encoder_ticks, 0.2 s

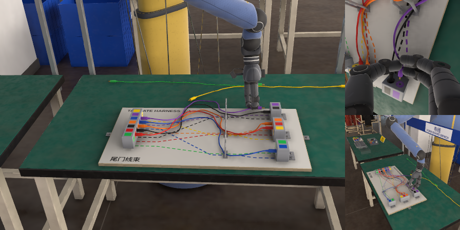R joints 75 34 -113 95 -62 -37 11, 759 -248 42, 29 -21 -93, -70 62 -36, 0, tips 0 -12 159, 15 3 158, -15 10 161. Torso joints 941. Base. Camera 1666 -1318 882, -68 51 -52, 62 78 -6
2896,2438,762,3129,1348,1629,2176,0,0,-12,159,15,3,158,-15,10,161,941,0,0,2048

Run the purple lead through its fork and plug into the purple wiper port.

2895,2433,763,3124,1346,1630,2177,0,0,5,147,15,-6,152,-15,-7,151,941,0,0,2048
